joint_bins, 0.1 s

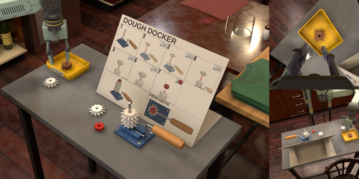R joints -60 102 78 105 75 98 93, 697 51 899, 1 0 -100, 64 -77 1, 47. Torso joints 580. Camera -169 -798 1723, 66 39 -64, 52 -85 1

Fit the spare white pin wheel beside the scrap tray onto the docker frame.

121 127 126 141 126 127 121 101 128
